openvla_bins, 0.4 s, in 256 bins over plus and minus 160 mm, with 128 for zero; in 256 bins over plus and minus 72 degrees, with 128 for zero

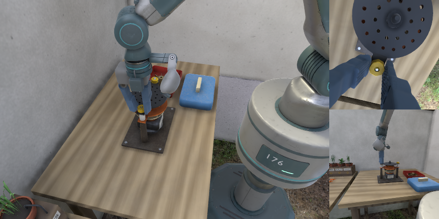R -59 -4 654, 6 72 69, 98 8 -16, 24. Base. Camera 620, 0 -72 -69

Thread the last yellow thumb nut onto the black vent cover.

123 133 123 128 192 189 0 128 128 128
